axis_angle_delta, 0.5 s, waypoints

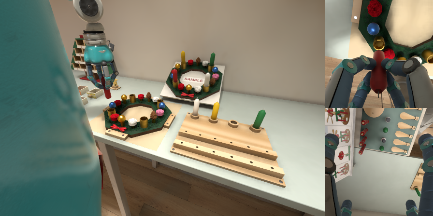R 520 -255 407, 0 0 -100, 0 100 0, 126, tips 0 -73 123, 72 0 123, 0 72 123, -72 0 123. L 208 554 141, 0 0 -100, 100 8 0, 14, tips 0 14 123, 14 0 123, 0 -14 123, -13 0 123. Base. Head 57 31. Camera 125 75 314, 47 72 -51, 83 -55 0

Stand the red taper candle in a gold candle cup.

right position: 0.0 0.0 0.0; thumb: 0.0 0.0 0.0; index: 0.0 0.0 0.0; middle: 0.0 0.0 0.0
left position: -0.1 0.0 -2.1; rotation: 0.13 0.16 0.98 0.5; gripper: 0.0; thumb: 0.0 -1.1 -0.6; index: -1.8 0.0 -1.0; middle: 0.0 1.8 -1.0; ring: 1.8 0.0 -1.1
base: 0.0 0.0 0.0
head: -0.1 0.0
